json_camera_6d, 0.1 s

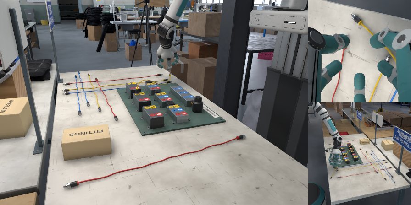R 76 -229 1403, 7 50 86, -38 81 -44, 56, tips 0 -36 147, 34 -11 147, 21 29 147, -21 29 147, -34 -11 146. Base. Camera 437, 0 -92 -39
{"arm": {"position": [0.076, -0.229, 1.403], "rotation": [0.921, 0.300, -0.247, -0.383, 0.811, -0.442], "gripper": 0.056, "thumb": [0.000, -0.036, 0.147], "index": [0.034, -0.011, 0.147], "middle": [0.021, 0.029, 0.147], "ring": [-0.021, 0.029, 0.147], "little": [-0.034, -0.011, 0.146]}, "base": [0.000, 0.000, 0.000]}

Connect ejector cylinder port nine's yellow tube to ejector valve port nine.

{"arm": {"position": [0.092, -0.224, 1.445], "rotation": [0.985, 0.111, -0.135, -0.161, 0.874, -0.458], "gripper": 0.056, "thumb": [0.000, -0.036, 0.147], "index": [0.034, -0.011, 0.147], "middle": [0.021, 0.030, 0.147], "ring": [-0.021, 0.029, 0.146], "little": [-0.034, -0.011, 0.146]}, "base": [0.000, 0.000, 0.000]}
